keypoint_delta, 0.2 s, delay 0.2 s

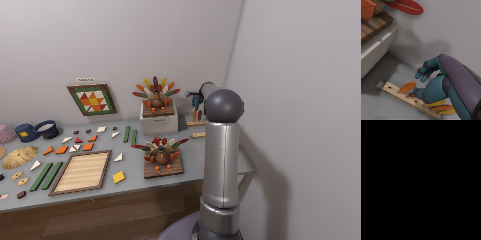R 103 517 743, -3 100 6, -16 -7 98, 19, tips 15 30 125, 24 63 125, 6 63 125, -10 40 66, -21 39 60. Base. Head -20 40. Camera 681, 0 64 77, 100 0 0

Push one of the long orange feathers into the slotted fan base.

R498508502504499508506499499t500501500i500500500m500500500r500500500l500500500 E501500
